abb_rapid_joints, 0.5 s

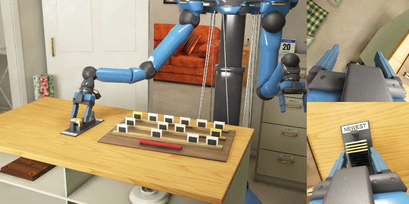R joints 42 39 60 15 -78 -36, 603 -616 51, 43 -5 -90, -12 -99 0, 62. L joints 21 -5 142 0 -109 0, 411 343 147, 44 17 -88, 36 -93 0, 94. Torso joints 698. Base. Camera 1998 205 629, -91 -29 -30, -31 95 1
T_ROB_R: MoveAbsJ [42.3,39.1,59.9,15.0,-77.9,-36.1], vmax, fine, tool0;
T_ROB_R: g_MoveTo 62.2;
T_ROB_L: MoveAbsJ [21.2,-4.6,142.4,0.2,-109.4,-0.1], vmax, fine, tool0;
T_ROB_L: g_MoveTo 94.0;
Set_torso [698.2];
Set_base [0.0,0.0,0.0];

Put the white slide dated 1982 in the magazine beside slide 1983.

T_ROB_R: MoveAbsJ [40.1,36.4,71.8,13.8,-86.3,-31.7], vmax, fine, tool0;
T_ROB_L: MoveAbsJ [21.3,-4.6,142.4,0.2,-109.4,-0.2], vmax, fine, tool0;
Set_base [0.2,-0.1,0.0];
